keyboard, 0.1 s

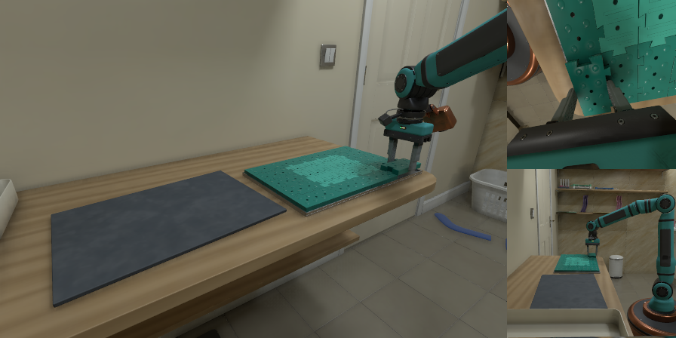R 425 279 745, 0 100 0, -52 0 86, 55. Camera 316, -1 36 93, 100 2 0

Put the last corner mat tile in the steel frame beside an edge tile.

> f1 x10
